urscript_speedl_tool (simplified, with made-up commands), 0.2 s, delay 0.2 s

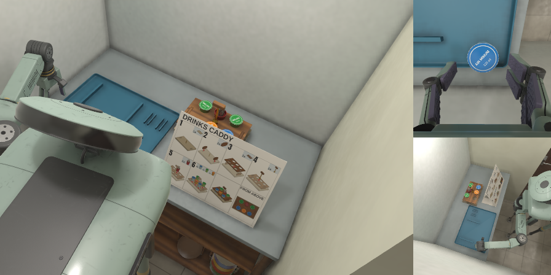R -485 1102 993, 0 100 0, -46 0 -89, 79. Base. Camera 1219, 10 79 61, 99 -13 0

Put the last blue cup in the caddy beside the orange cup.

speedl(in_tool([0.004, 0.001, 0.075, 0.00, 0.00, 0.00]), a=5)
rq_move(87)
set_base([0.000, 0.000, 0.00])
